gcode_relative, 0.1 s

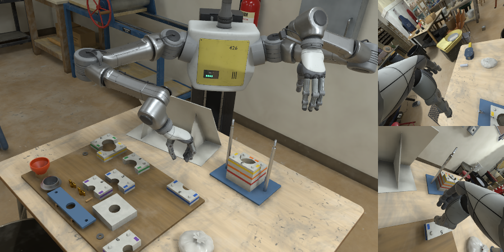R 523 -177 147, 0 0 -100, -18 98 0, 26, tips 15 30 134, 25 72 135, 7 72 136, -11 73 131. L 621 193 464, 0 0 -100, -100 0 0, 104, tips 9 10 133, 25 -112 135, 6 -113 135, -11 -113 131. Base. Camera 1613 -204 953, -85 4 -52, 2 100 6

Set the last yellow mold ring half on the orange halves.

T1 G91 G1 X-6.7 Y-24.3 Z-3.2 A-0.1 B-0.2 C-4.9 S26.2
